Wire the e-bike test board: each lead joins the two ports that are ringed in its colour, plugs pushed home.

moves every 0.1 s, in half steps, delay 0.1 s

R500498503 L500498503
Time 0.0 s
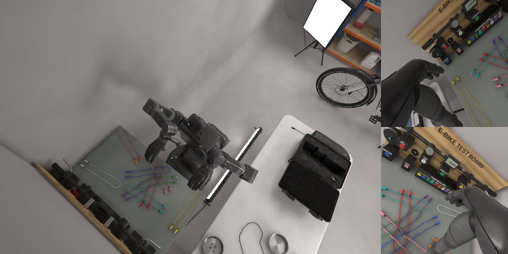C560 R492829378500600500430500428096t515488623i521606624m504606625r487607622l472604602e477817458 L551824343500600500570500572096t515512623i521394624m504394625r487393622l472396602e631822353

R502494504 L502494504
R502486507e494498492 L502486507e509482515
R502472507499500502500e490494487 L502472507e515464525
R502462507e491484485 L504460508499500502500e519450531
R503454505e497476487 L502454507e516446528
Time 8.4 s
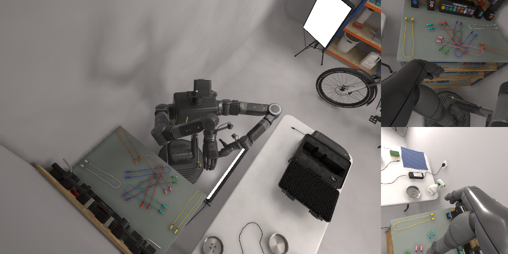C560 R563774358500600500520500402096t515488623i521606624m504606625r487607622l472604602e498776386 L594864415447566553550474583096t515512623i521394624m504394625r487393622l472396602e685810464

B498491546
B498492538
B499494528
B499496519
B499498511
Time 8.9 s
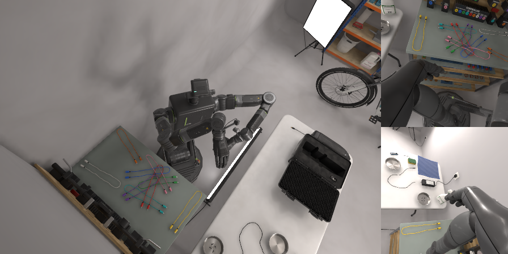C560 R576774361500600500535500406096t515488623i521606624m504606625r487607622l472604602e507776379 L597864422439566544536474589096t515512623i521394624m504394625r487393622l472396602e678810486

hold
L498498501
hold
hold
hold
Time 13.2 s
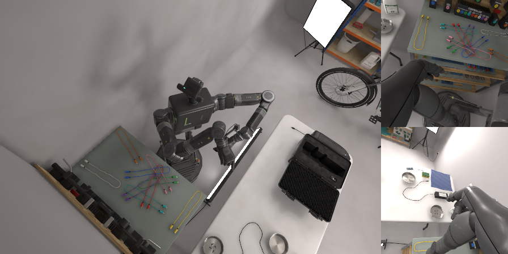C560 R588785358515599502545495411072t515488623i516605624m506544575r490540566l479539559e515795370 L598864423438566543534473590096t515512623i521394624m504394625r487393622l472396602e677810488

R511534475508502470500e522596482
R504538468511506467500e521604488
R497538461512510465500e521608495 Le499500498
R484546450513516464500e516618501
R471550442516520464500e514616510
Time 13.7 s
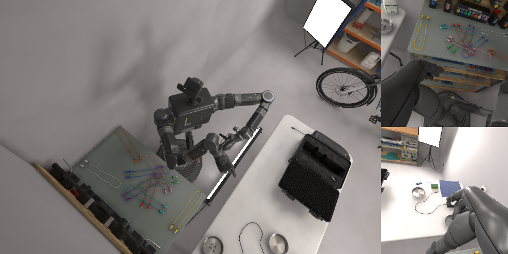C560 R593795351541591509541490409072t515488623i516605624m506544575r490540566l479539559e521820366 L597864423438566543534473590096t515512623i521394624m504394625r487393622l472396602e677810488

R457560432519528464500e514620520
R439574425522534465500e511622529
R423588420523540467500e505624538
R406606420525548470500e499620547
R389624424529554475500e496616557
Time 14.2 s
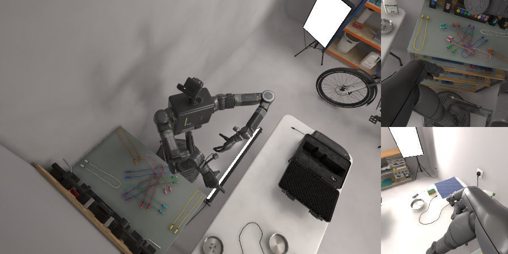C560 R582811333570571508514498401072t515488623i516606624m506544575r490540566l479539559e523851371 L598864423438566543534473590096t515512623i521394624m504394625r487393622l472396602e677810489

R369640433530558481500e493612566
R353658445533562484500e491606573
R329676457539574489500e487598578
R308692468548590495500e480584576
R296690478553604499500e475564562
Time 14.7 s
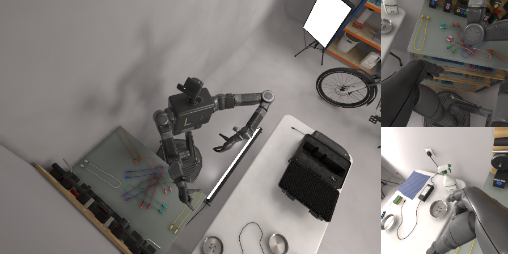C560 R548849315580558485463527411072t515488623i516606624m506544575r490540566l479539559e521879388 L597864423438566543534473590096t515512623i521394624m504394625r487393622l472396602e677810489

R302668491552608500500
R313642506544608503500
R325622519537604508500
R340602533531596512500
R352586547524590517500
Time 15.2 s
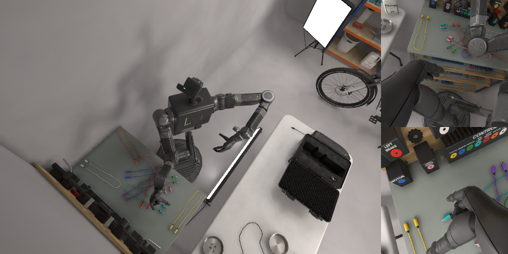C560 R498891313548572450414550490072t515488623i516606624m506544575r490540566l479539559e515891400 L597864423438566543534473590096t515512623i521394624m504394625r487393622l472396602e677810489

R363570556519582520500
R380554559516574523500
R396540557512564524500
R410532557510556525500
R422524553509546523500
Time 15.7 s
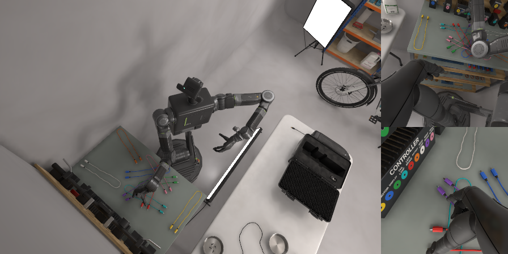C560 R462909327497585447424532556072t515488623i516606624m506544575r490540566l479539559e510895404 L597864423438566543534473590096t515512623i521394624m504394625r487393622l472396602e677810489

R439516546507538520500e492504506
R453510538504530517500e496502505
R466506529502522513500e498502504
R477504519501514509500
R487500509
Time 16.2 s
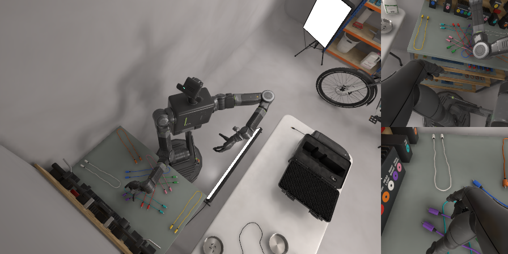C560 R446914338467584457441517579072t515488623i516606624m506544575r490540566l479539559e507897406 L597864423439566543534473590096t515512623i521394624m504394625r487393622l472396602e677810488

hold
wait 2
Rt500505501i500496501
Rt500510501i500490501
R500500500t500512501i500489501
Rt500511500i500487497
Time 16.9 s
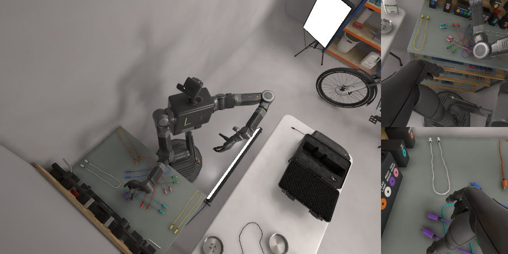C560 R444914340464584458443516581064t515493624i516600625m506544575r490540566l479539559e507897406 L597864423439566543534473590096t515512623i521394624m504394625r487393622l472396602e677810488

Rt500511494i500487488
Rt500512487i500486483
Rt501511483i501489486
Rt501509487i501490493
Rt501511493i501490498
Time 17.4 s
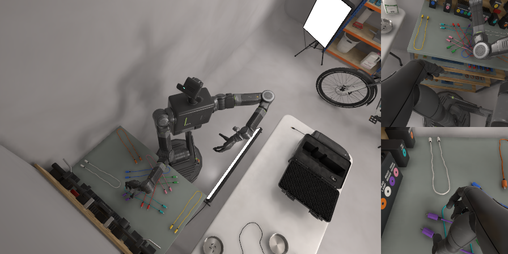C560 R444914340464584458443516581033t516513613i516578609m506544575r490540566l479539559e507897406 L597864423439566543534473590096t515512623i521394624m504394625r487393622l472396602e677810489

Rt500511498i501489500
Rt501512499i501495500
Rt500506500i500498500
Rt500502498i501494497m500500499r500500499l500501499
Rt500495500i500498500m501500500r500500499l500501500
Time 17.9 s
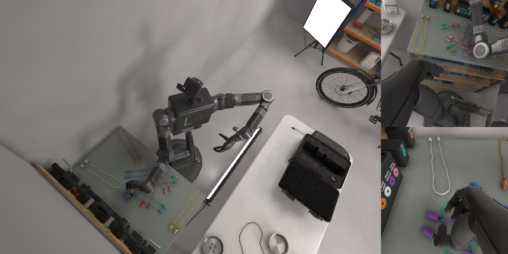C560 R444914340465584458443516581012t517528606i517567608m506544574r490540566l479539559e507897406 L597864423439566543534473590096t515512623i521394624m504394625r487393622l472396602e677810489

Rt500500501m501500500r500499500
Rt500503500i500497500m500499500r500500501
Rt502516494i503486493m500500497r500501498l500500498
Rt501502500i500501501m499500500r500501500l500499500
Ri499505502
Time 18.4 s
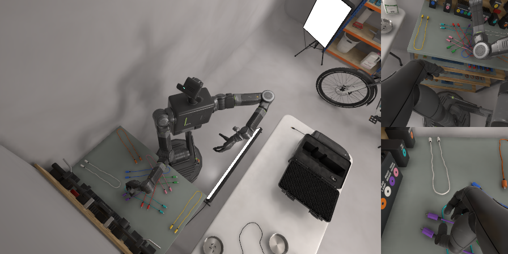C560 R444914340465584458443516581005t517531605i519559606m507543573r490540566l479540559e507897406 L597864423439566543534473590096t515512623i521394624m504394625r487393622l472396602e677810489

Rl500500501
Rm500500501
hold
hold
R486510498
R471526494
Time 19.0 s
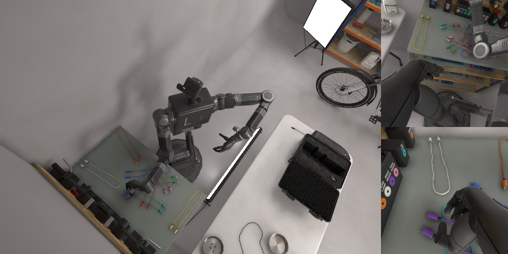C560 R444914340465584458443516581009t518530607i518564608m506543574r490541566l478539559e507897406 L597864423439566543534473590096t515512623i521394624m504394625r487393622l472396602e677810489

R460544492
R459554495501498502500
R470556496
R484550499
R494538499
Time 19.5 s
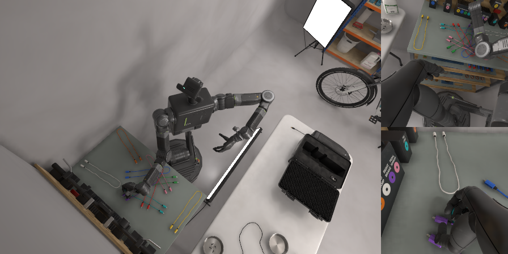C560 R436925338464584459442515580009t518530607i518564608m506543574r490541566l478539559e502898406 L597864423439566543534473590096t515512623i521394624m504394625r487393622l472396602e677810489

R500524500
R501516502t499500500
hold
Rr500500501
Rt498500500
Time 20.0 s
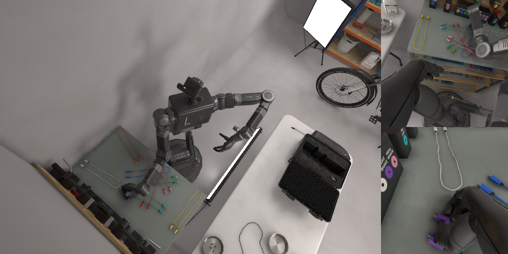C560 R436929338464583458442515580009t519529607i518564607m506543574r490540566l478539559e501898407 L598864424438566543534474590096t515512623i521394624m504394625r487393622l472396602e677810489

hold
R500514500503500493500
R500514500506498481500t497500500
R500512500508496480500i499501501
R502512499t497501499
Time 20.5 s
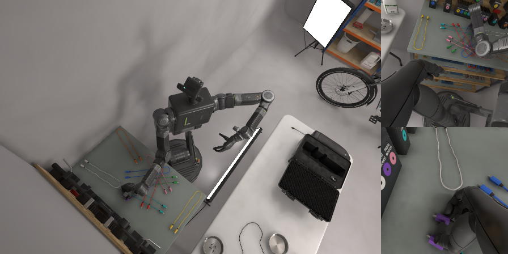C560 R436929338471587460443518580009t518529607i518563607m506543574r490540566l478539559e501897405 L597864424438566543534474590096t515512623i521394624m504394625r487393622l472396602e677810488

Ri499502502
hold
Ri499502502
hold
Ri499503503
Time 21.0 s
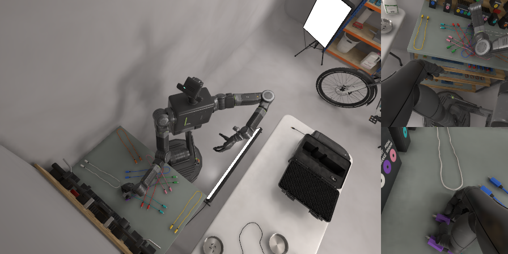C560 R436929338473588461442518580008t516530606i518563607m506543574r490540566l478539559e500897404 L597864424438566543534474590096t515512623i521394624m504394625r487393622l472396602e677810488

Rt500499501
R502512499503498490500t501499501
R502512499510496480500i498503503
R500512497514496478500i498504503
Rt501500500
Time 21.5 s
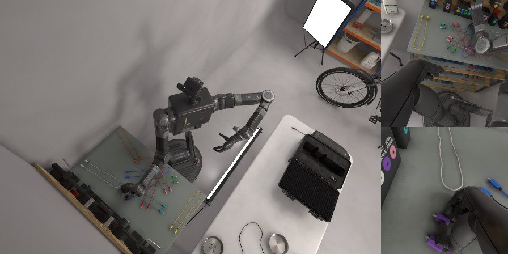C560 R436929338480591465443518580009t517529607i518563607m506543574r490540566l478539559e499896402 L597864424438566543534474590096t515512623i521394624m504394625r487393622l472396602e677810489

hold
hold
Ri498505503
hold
R504512499497500502500
R504510499492502513500
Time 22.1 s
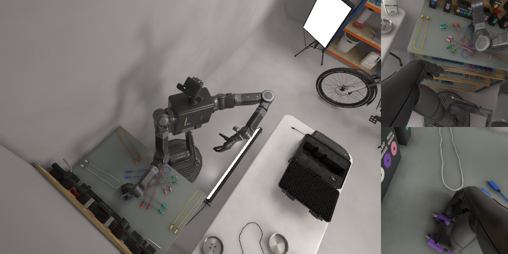C560 R436929338482593467443518580009t518529607i518563607m506543574r490540566l478539559e498895400 L597864424438566543534474590096t515512623i521394624m504394625r487393622l472396602e677810489

R506508501486504522500i498505503
R506506501484506526500
R503504500488504521500
R503504500494502512500
hold
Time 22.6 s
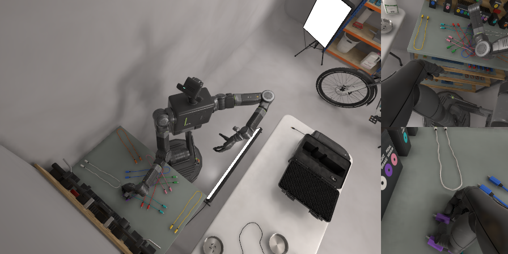C560 R436928338466585459442515580010t518529606i517565608m506543574r490540566l478539559e501898406 L597864423438566543534473590096t515512623i521394624m504394625r487393622l472396602e677810489

Rt499500500
hold
R498504501500500497500
R498504501504498488500i499502501
R498504501507496478500
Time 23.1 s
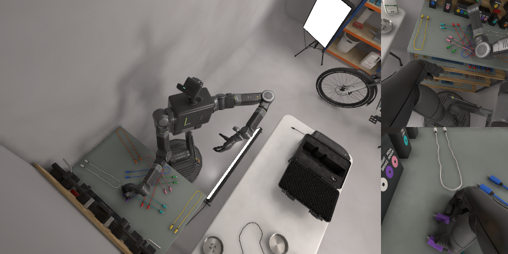C560 R436928338464584458442515580010t518529606i517566609m506543574r490540566l478539559e502898407 L597864423439566543534473590096t515512623i521394624m504394625r487393622l472396602e677810489

R500504500506498481500
Ri499502501
hold
Ri499502501
hold
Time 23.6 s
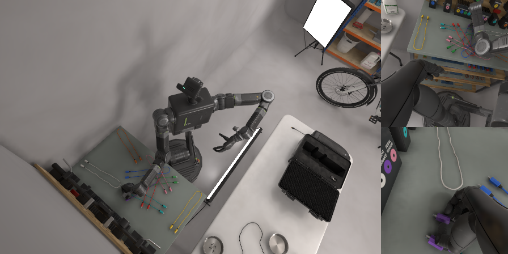C560 R436928338473588461443518580010t517529606i517565608m506543574r490540566l478539559e501897404 L597864423439566543534473590096t515512623i521394624m504394625r487393622l472396602e677810488

Rt500505500i500495500
hold
Ri501495500
Ri501495500
Rt500499500i500495500
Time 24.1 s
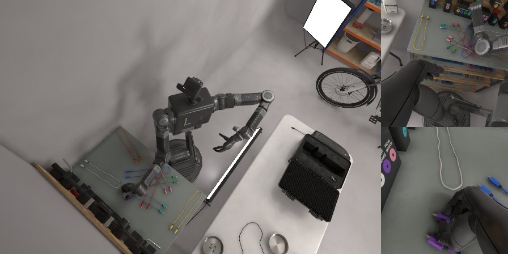C560 R436929338474588461443518580003t517534607i518561608m506543574r490540566l478539559e501897404 L597864423439566543534473590096t515512623i521394624m504394625r487393622l472396602e677810489

Rt501501498i501496498r500500499
Rt502514491i503486491m500500498r500500497l501500498
Rt504526482i506478482m500500497
Rt504529479i506475479m500500497r500500497l501501497
Ri507473478m500500497r500500497
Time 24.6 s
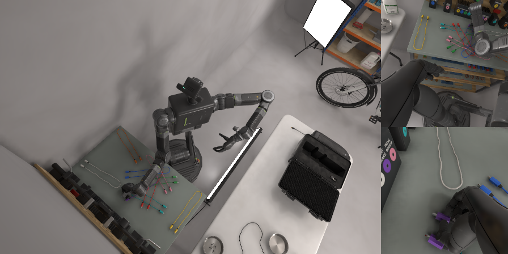C560 R436929338474588461443518580001t518535605i518558607m506543572r490540564l479539557e501897404 L597864423439566543534473590096t515512623i521394624m504394625r487393622l472396602e677810489

Rt504529480i507472477m500500497l501500498
Ri507472476m500500497r500500497l500500498
Rt504528479m500500497l500500498
hold
Ri507471475m500500497r500501497l500501498
R498496501
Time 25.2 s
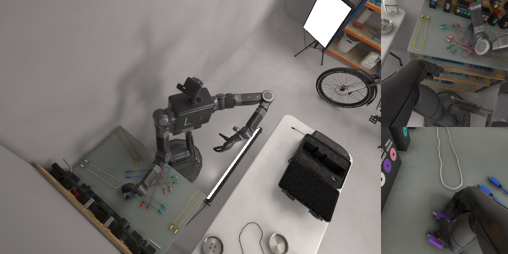C560 R436929338474588461443518580000t518536605i518559608m506543567r490540560l479540554e501897404 L597864423438566543534473590096t515512623i521394624m504394625r487393622l472396602e677810489

R498484501500500500500m500500497l500501498
R497464502e495500496
R497444502500500503500t503524482i507473478m500501498r500501498l500501498e493496493
R489428508503494505500t502521486i505476482m500501497
R479414515506486508500t502517489i505479485r500501498l500501498
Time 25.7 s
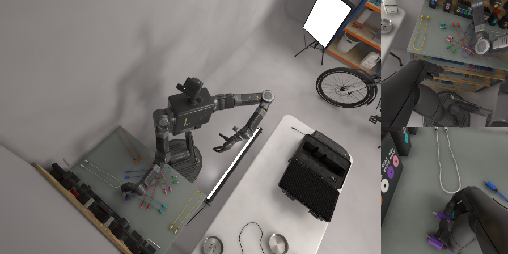C560 R436923338473588461443518580000t518537605i518559608m506544564r490541557l478542551e500896403 L597864423439566543534473590096t515512623i521394624m504394625r487393622l472396602e677810489

R460424523508478511500t501517490m500501498r500501499
R439448528509474516500t502520487i505477483m500501500r499502499
R422486521509474516500t503523484i506475480l500500501
R413516508506476515500t504526481i507474477m500500501r500501500
R417536490504482512500t504528478i507472474m500500501r500500501
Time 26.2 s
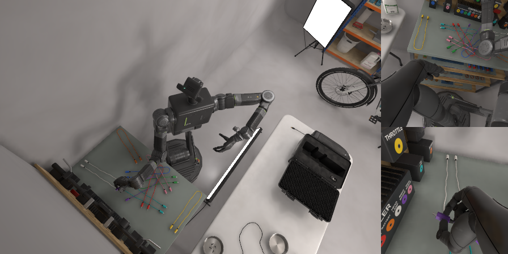C560 R424908343471588462428506569001t518536606i518558608m506545561r490543555l478543550e492898406 L597864423438566543534473590096t515512623i521394624m504394625r487393622l472396602e677810488

R431540475503488508500e452498505
R448534468501494504500t504528479l501499500e459492490
R460528467
R471522474
R481514479
